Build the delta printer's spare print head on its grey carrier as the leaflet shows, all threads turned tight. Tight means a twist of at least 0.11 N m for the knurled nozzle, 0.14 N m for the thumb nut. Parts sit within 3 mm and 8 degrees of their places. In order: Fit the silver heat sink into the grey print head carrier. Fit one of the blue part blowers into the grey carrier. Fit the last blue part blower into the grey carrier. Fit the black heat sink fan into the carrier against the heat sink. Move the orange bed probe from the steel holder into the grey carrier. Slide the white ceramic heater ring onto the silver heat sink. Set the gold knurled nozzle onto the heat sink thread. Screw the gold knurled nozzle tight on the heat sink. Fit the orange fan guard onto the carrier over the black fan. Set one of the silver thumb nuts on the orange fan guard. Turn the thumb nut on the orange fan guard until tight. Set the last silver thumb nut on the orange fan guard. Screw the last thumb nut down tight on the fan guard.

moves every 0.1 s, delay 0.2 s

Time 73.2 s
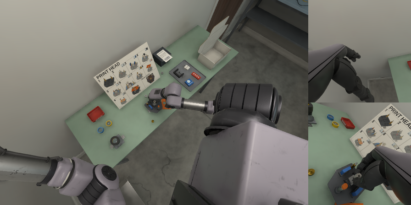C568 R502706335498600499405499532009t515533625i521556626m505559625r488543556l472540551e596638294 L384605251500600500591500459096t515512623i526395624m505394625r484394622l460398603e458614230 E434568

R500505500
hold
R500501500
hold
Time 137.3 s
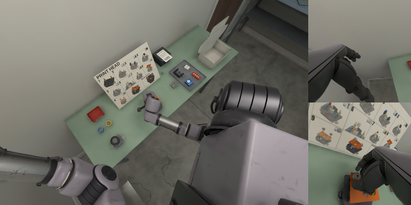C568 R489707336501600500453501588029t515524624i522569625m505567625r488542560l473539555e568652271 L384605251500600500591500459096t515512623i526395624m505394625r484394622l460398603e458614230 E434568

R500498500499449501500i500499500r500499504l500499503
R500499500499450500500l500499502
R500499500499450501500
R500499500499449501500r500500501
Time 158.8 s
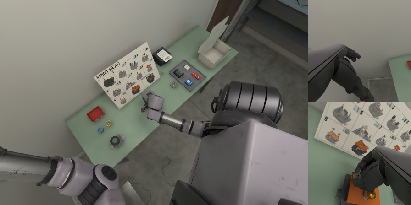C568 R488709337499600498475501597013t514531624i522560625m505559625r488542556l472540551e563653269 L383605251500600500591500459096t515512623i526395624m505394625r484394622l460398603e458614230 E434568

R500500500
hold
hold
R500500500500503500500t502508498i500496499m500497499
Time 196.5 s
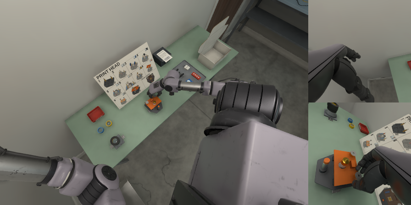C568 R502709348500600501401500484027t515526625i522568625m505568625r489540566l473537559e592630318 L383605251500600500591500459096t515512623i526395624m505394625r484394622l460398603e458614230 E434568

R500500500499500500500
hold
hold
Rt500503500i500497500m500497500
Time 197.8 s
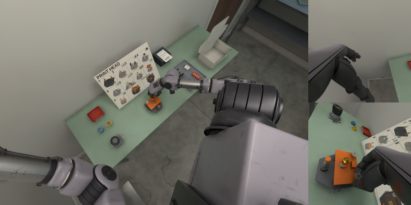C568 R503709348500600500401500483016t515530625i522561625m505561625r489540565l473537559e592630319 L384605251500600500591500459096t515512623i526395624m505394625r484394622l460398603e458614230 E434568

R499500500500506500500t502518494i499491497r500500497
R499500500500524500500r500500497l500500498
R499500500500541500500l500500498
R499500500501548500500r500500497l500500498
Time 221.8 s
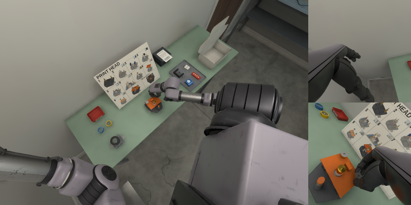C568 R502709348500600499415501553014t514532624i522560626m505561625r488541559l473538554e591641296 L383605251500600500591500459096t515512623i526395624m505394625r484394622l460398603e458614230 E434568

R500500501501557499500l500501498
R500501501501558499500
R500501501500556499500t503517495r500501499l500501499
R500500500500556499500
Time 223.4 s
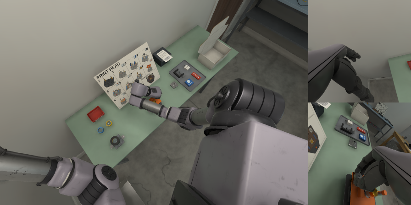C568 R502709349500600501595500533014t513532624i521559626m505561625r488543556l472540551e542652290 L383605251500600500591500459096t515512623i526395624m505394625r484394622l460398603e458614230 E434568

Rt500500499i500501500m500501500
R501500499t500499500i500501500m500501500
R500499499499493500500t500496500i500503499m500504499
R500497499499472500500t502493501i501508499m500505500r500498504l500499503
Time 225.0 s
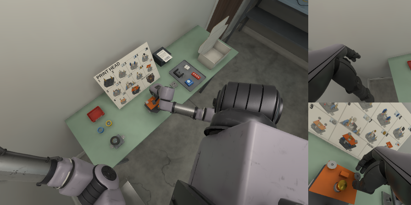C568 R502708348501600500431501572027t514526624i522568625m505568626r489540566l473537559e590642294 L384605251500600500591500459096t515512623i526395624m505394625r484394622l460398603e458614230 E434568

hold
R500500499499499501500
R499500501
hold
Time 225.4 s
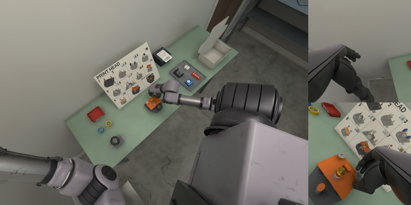C568 R502709348501600500412500548027t514526624i522568625m505568626r489540566l473537559e592639300 L383605251500600500591500459096t515512623i526395624m505394625r484394622l460398603e458614230 E434568

Rt501502501i500497500m500497500
Rt501504501i500495500m500494500
hold
Rt500506500i500495500m500494500
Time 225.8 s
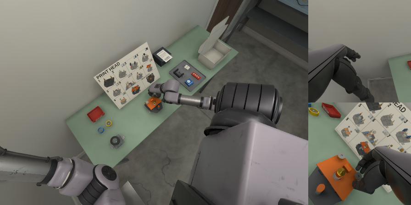C568 R502709348500600500412500547025t515527624i522567625m505567626r489540566l473537559e592639300 L383605251500600500591500459096t515512623i526395624m505394625r484394622l460398603e458614230 E434568

Rt500502500i500495500m500494500
Rt500501499i500495500m500494499
Rt500507498i500498499m500498498
Rt502521493i499493497m500493496r500500498l500501498
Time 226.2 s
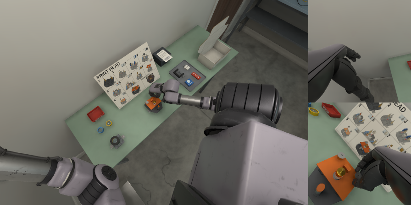C568 R502709348500600500412500547016t515529625i522561626m505560626r489540566l473537559e592639300 L383605251500600500591500459096t515512623i526395624m505394625r484394622l460398603e458614230 E434568

Rt503532488i499488495m500488494r500500497l500500497
Rt504535485i499484494m500484493
R500499500500504500500m500484492r500500497l500500498
R499500501500515500500t505533485r500500497l500500498
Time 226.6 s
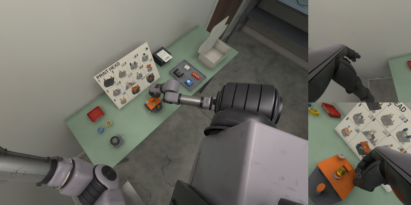C568 R502709348500600500412500547013t514532624i522561625m505560625r489540564l473538557e592639300 L384605251500600500591500459096t515512623i526395624m505394625r484394622l460398603e458614230 E434568

R499500501500524500500l500500498
R499500501501527500500t507533485r500500497l500500498
R500500501501528500500
R500500501500528500500t510534485r500501497l500501498
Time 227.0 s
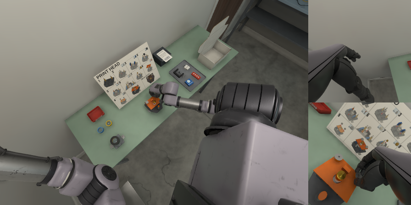C568 R502709348500600499427500568012t511532624i522560625m505560625r489540561l473538555e589643292 L383605251500600500591500459096t515512623i526395624m505394625r484394622l460398603e458614230 E434568

R500500501500528499500
R500500501500527499500
R500500501500528500500t512534484r500501499l500501498
R500500501500528500500
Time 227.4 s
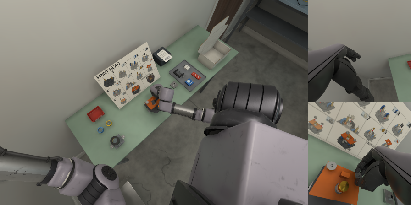C568 R502709349500600499460501592012t510532624i522559625m505560625r488541557l473538553e580648284 L383605251500600500591500459096t515512623i526395624m505394625r484394622l460398603e458614230 E434568

R501500501500524499500
R502500501500513499500i499489495m500481490r500501499l500501499
hold
hold
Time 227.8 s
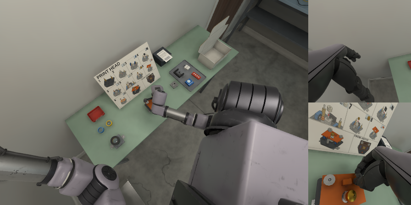C568 R502709349499600499496501600011t514533624i521557624m505562626r488542557l472539551e572651280 L383605251500600500591500459096t515512623i526395624m505394625r484394622l460398603e459614230 E434568

R502500501500499499500t505521493i499493498m500488495
R503500501500498499500t501504499i500499500m500498499
R503500501500497500500t500499500i500501500m500501500
R503500501500496500500
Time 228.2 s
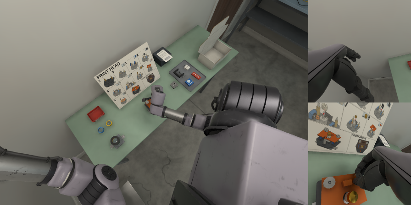C568 R502709349500600500496500600012t514532624i521558624m505562626r488543556l472540550e572651280 L383605251500600500591500459096t515512623i526395624m505394625r484394622l460398603e458614230 E434568

R502500500i500501500m500501500
R501498500t500500499m500501500
R502493499t500497500i500503500m500504500
R502487497t500493500i501509500m500507500r500498504l500498504
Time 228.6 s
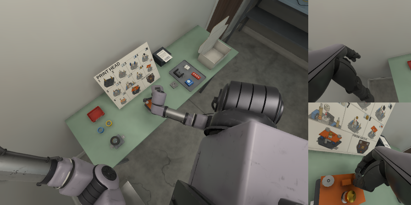C568 R502709349500600500492500600017t514530625i522560625m505563626r488543556l472540550e573651281 L383605251500600500591500459096t515512623i526395624m505394625r484394622l460398603e458614230 E434568

R503481494t501491500i501513500m500509500r500497506l501497505
R503475492t501490500i501513501m500510500r500497507l501498506
R504469490t501490500i501511501m500510500r500499506l500499505
R504466488t500490500i501510500m500511499l500500504
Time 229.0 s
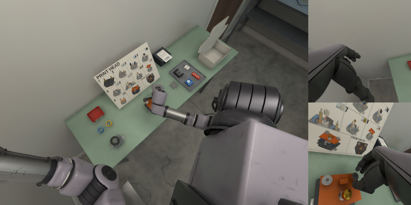C568 R503702347500600500492500600034t515523624i523571625m505571626r489540561l473538554e576650279 L383605251500600500591500459096t515512623i526395624m505394625r484394622l460398603e458614230 E434568

R504464487t500489500i501511500m500511500
R504466488t500489500i501511500m500511500
R504471490t500491500i501508500r500500501
R504477492
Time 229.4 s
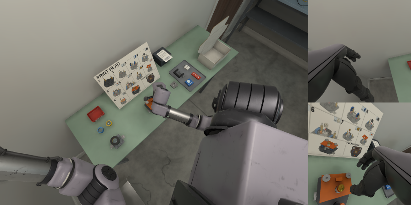C568 R505687342500600500492500600060t515510625i524585626m505585626r489540565l473537559e577649276 L383605251500600500591500459096t515512623i526395624m505394625r484394622l460398603e458614230 E434568

R502487495
hold
hold
R500500500
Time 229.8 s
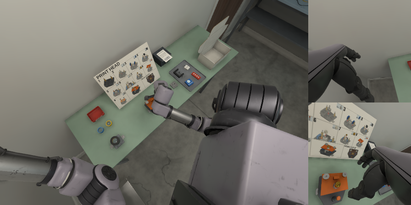C568 R506679339500600500492500600073t515503625i524590626m505590626r489540566l473537559e577650274 L383605251500600500591500459096t515512623i526395624m505394625r484394622l460398603e458614230 E434568

hold
hold
hold
hold
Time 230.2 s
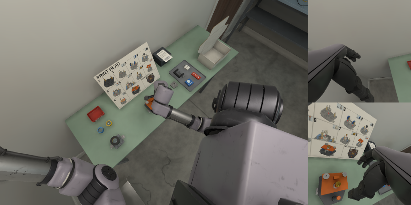C568 R506679339500600500492500600073t515503624i524590626m505591626r489540566l473537559e577650274 L383605251500600500591500459096t515512623i526395624m505394625r484394622l460398603e458614230 E434568

hold
hold
hold
hold
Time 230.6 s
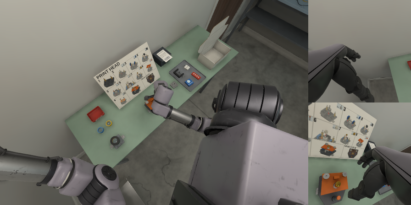C568 R506679339500600500492500600073t515503624i524590626m505591626r489540566l473537559e577650274 L383605251500600500591500459096t515512623i526395624m505394625r484394622l460398603e458614230 E434568

done
